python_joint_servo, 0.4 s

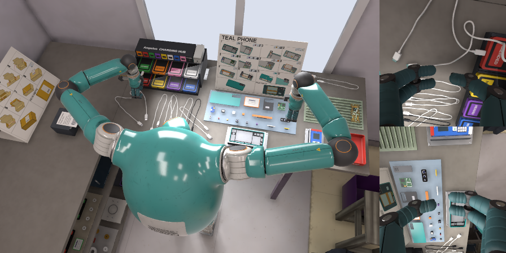R joints 48 99 -40 113 -80 86 29, 360 -428 193, -1 1 -100, -100 -1 1, 18, tips 0 -18 129, 12 17 130, -12 17 131. L joints 65 74 -63 106 -93 84 51, 424 315 96, -4 0 -100, 100 8 -4, 20, tips 0 19 129, 12 -18 131, -12 -18 131. Torso joints 486. Base. Camera -354 -241 1348, 44 18 -88, 21 -97 -9
right.servo_j([0.844, 1.733, -0.698, 1.967, -1.388, 1.493, 0.512])
right.gripper.move(0.018)
right.move_thumb(0.000, -0.018, 0.129)
right.move_index(0.012, 0.017, 0.130)
right.move_middle(-0.012, 0.017, 0.131)
left.servo_j([1.137, 1.295, -1.096, 1.847, -1.619, 1.461, 0.881])
left.gripper.move(0.020)
left.move_thumb(0.000, 0.019, 0.129)
left.move_index(0.012, -0.018, 0.131)
left.move_middle(-0.012, -0.018, 0.131)
torso.move(0.486)
base.move(0.000, 0.000, 0.000)

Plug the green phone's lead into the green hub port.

right.move_thumb(0.000, -0.019, 0.129)
left.servo_j([1.089, 1.323, -1.108, 1.986, -1.666, 1.412, 0.383])
left.move_index(0.012, -0.019, 0.131)
left.move_middle(-0.012, -0.019, 0.131)
